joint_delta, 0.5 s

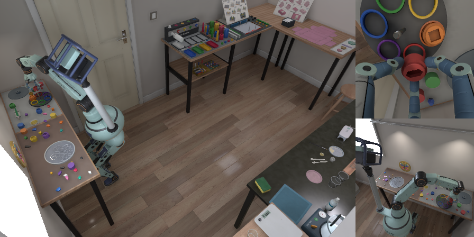R joints 67 29 78 14 70 -17, 231 -505 92, 3 4 -100, 58 -82 -1, 39, tips 0 -28 146, 24 13 146, -24 13 146. Torso joints 152. Base. Camera 248 1534 1411, -42 -56 -71, -80 60 1

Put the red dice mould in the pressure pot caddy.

R497501503495495724485t500506498i495496498m504497498 B500500500
